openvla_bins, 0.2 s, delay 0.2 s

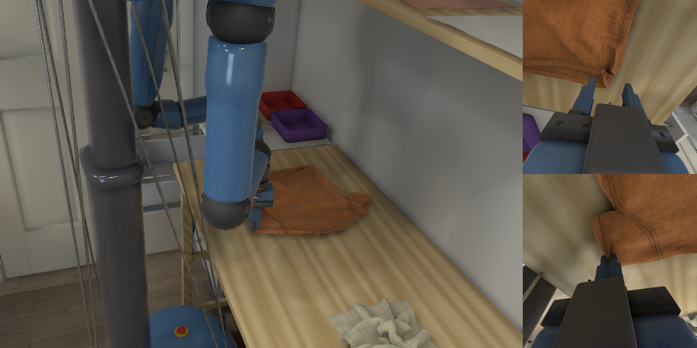R -18 139 1418, -2 85 53, 100 0 4, 4. L -47 -31 1606, -1 84 54, -93 19 -31, 50. Base. Camera 1665, 7 -85 -52

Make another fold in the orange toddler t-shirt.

128 128 128 128 128 128 0 129 137 136 128 138 132 128 128 128 128
